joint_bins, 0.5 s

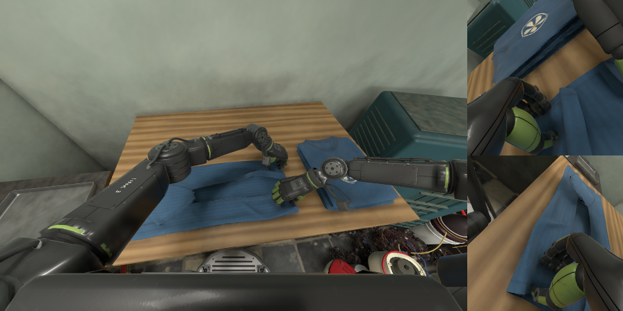R joints 88 63 -124 114 114 -36 -70, 325 -198 18, 0 1 -100, -12 99 0, 34, tips 15 21 125, 21 70 125, 4 70 125, -12 72 121, -28 72 109. L joints 68 -7 -88 51 90 -47 -34, 489 -184 18, -1 0 -100, -11 99 0, 32, tips 15 -22 124, 21 -70 126, 4 -70 125, -13 -70 121, -28 -72 109. Torso joints 433. Base. Head 0 52. Camera 97 -3 596, 62 0 -79, 0 -100 0

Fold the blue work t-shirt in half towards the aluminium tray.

128 125 127 130 124 131 133 46 128 132 128 128 123 128 128 122 128 128 123 128 128 121 128 128 133 128 135 126 128 131 42 129 124 128 128 134 128 128 133 128 128 133 128 128 134 128 128 128 128 128 128 128
